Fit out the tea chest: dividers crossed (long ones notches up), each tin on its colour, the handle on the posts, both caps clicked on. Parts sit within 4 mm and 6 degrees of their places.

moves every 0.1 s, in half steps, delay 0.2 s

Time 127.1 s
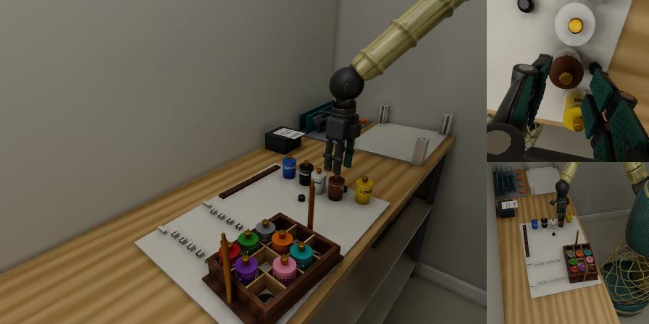C526 R559601442500600500574500567044e649465435

R499522498e489510509
R502510499
hold
hold
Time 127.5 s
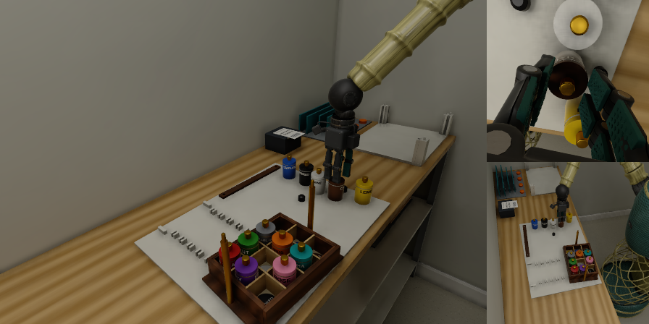C526 R559607442500600500574500567029e646467436

R499500498500500500471
hold
hold
hold
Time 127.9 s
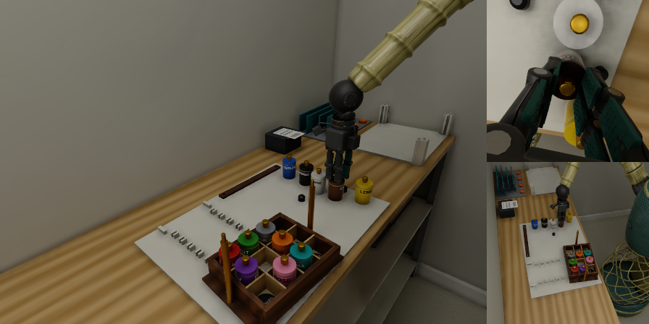C526 R559607441500600500574500567018e646467436

R500496500
R499484498
R499470493
R504464473
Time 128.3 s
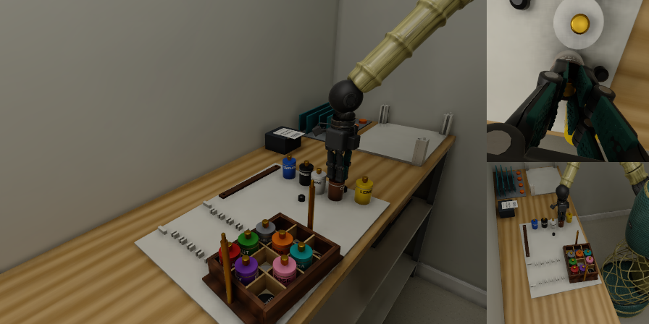C526 R559607441500600500574500567011e647466436

R507466451e513474474
R510472426e505468468
R511478407e496462462
R510482397e489460460
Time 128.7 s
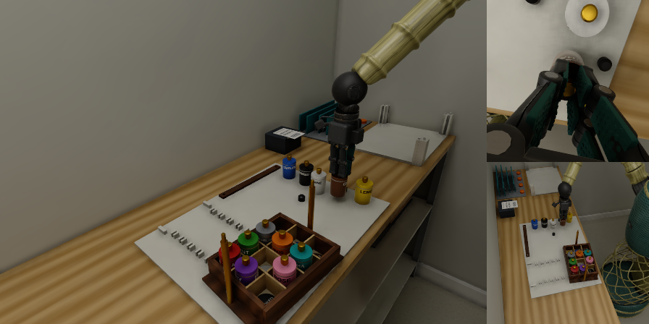C526 R560600434500600500575500567011e649460430

R508482394e484462457
R497480393e474464457
R482480394e461468457
R462480400e446474458
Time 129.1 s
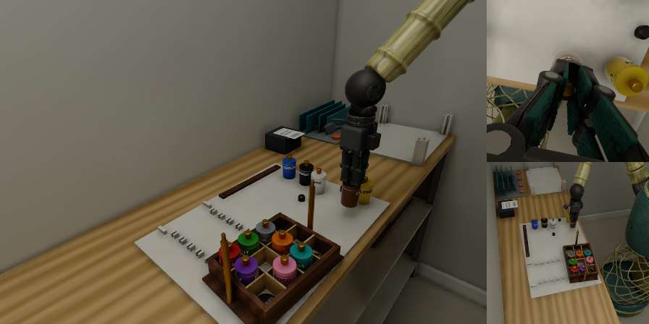C526 R562597415500600501574500567011e647454423

R445478408e436480461
R430478418e428488468
R420480428e425494470
R413482436e425500473
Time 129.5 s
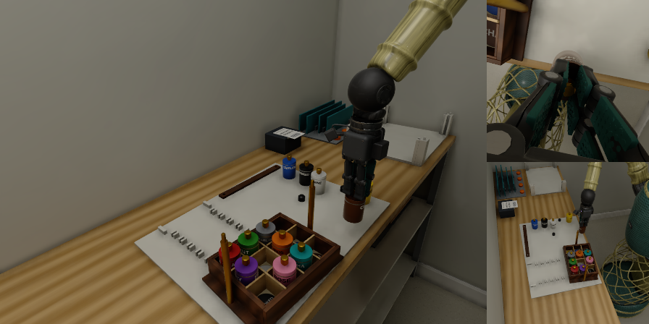C526 R553591392500600501575499567011e631446411

R414482440e429504475
R427488450e440506479
R446496464e453506486
R469508481
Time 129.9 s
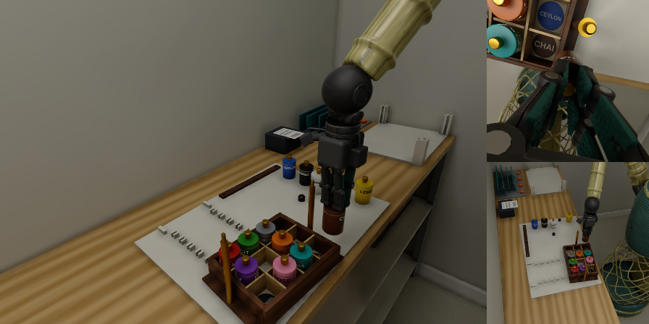C526 R536588379500600501575499567011e616446404

R485518491
R495516497
hold
hold
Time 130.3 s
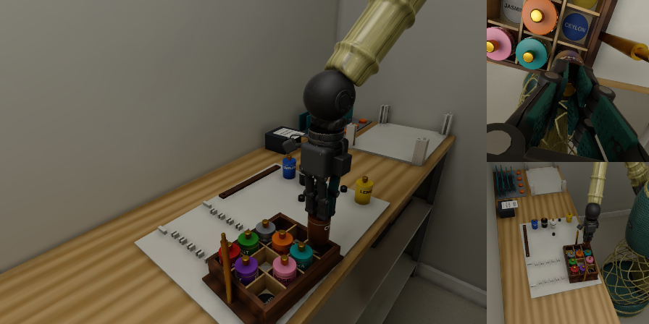C526 R530590375500600500575500567011e610447403

hold
hold
R498504501
R500510500
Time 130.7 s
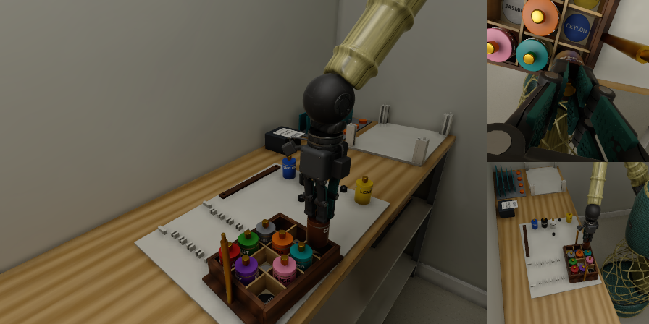C526 R530590375500600500575500567011e610447403

R502516499
R502522499
R499530498
R500536500
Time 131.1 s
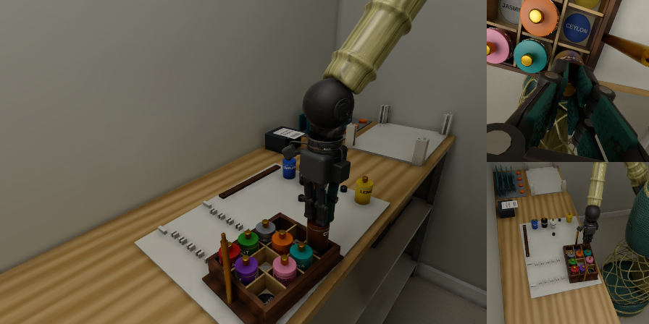C526 R530594375500600500574500567011e607448403

R500540500e469514499
R500538500e470516501
R500530500
R500520500
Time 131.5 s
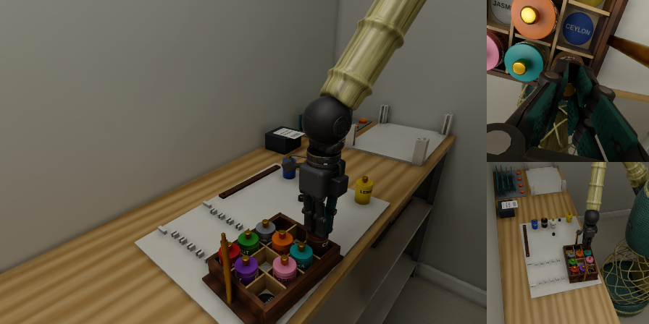C526 R530602375500600500575500567011e601451402

R500510497
hold
hold
hold
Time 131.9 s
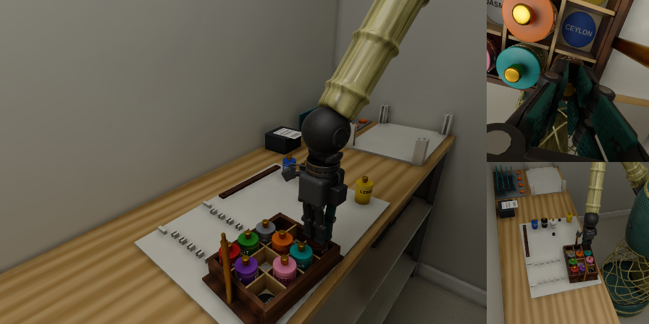C526 R530605375500600500575500567011e598451401

R500500500500500500517
hold
hold
hold
R500490500
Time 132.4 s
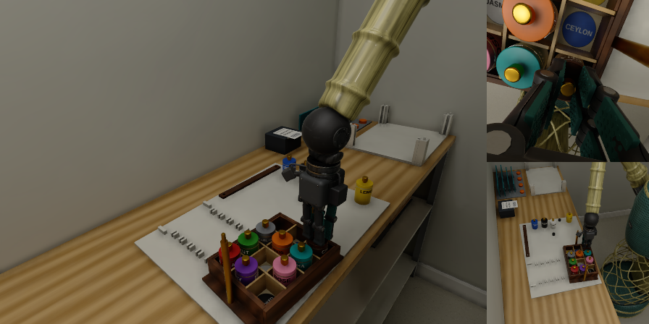C526 R530605375500600500575500567028e598451401

R500476500
R500450500
R502422499e563478512
R501402502e578476515
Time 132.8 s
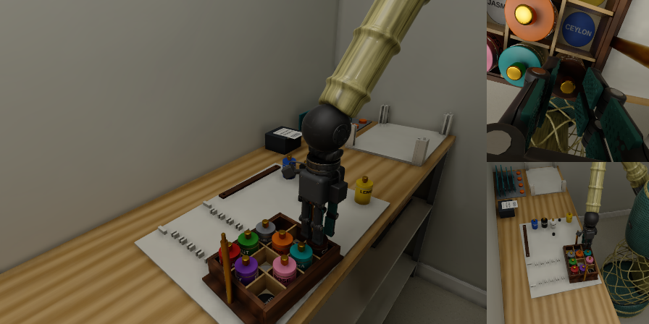C526 R530601375500600500575500567028e603449402

R502398506e578478512
R505406522500498500516e578486515
R509422544e577496526
R515448570499500498500e567506536
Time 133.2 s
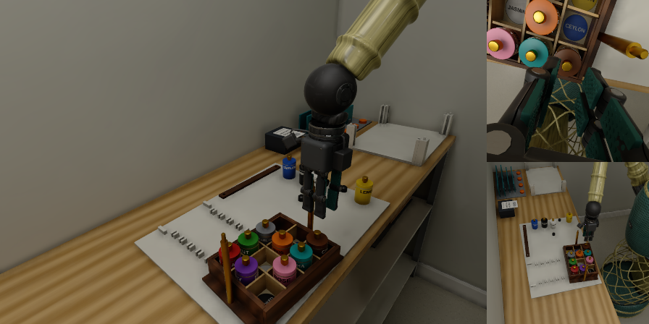C526 R531581376499600500574500567028e620445404

R518480590e552516543
R520506599e543524548
R521520601e537528547
R522522602e536530545
